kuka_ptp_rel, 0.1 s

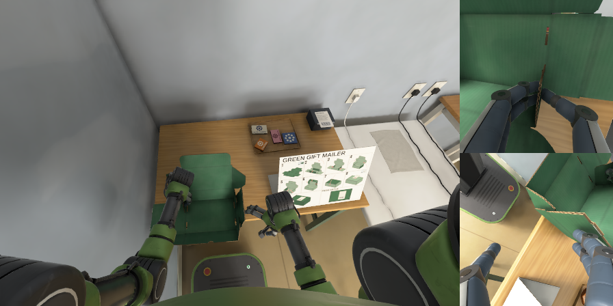R joints -8 -25 108 -2 -100 -36, 291 -146 111, 22 38 -90, 70 58 42, 116, tips 0 -67 145, 12 66 147, -12 66 147. L joints -13 0 79 -28 -88 -77, 423 167 63, -7 -18 -98, 4 98 -19, 0, tips 0 13 141, 12 0 144, -12 0 143. Torso joints 833. Base. Camera 98 -8 1023, 51 -5 -86, -10 -99 0

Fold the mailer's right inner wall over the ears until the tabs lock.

R: PTP_REL {A1 -1.89, A2 -0.79, A3 0.09, A4 1.32, A5 1.53, A6 5.56}
R: GRIP(116.1)
L: PTP_REL {A1 -0.91, A2 -2.31, A3 1.77, A4 -1.16, A5 2.38, A6 3.47}
L: SET_index({index_x 0.0, index_y -1.4, index_z 0.4})
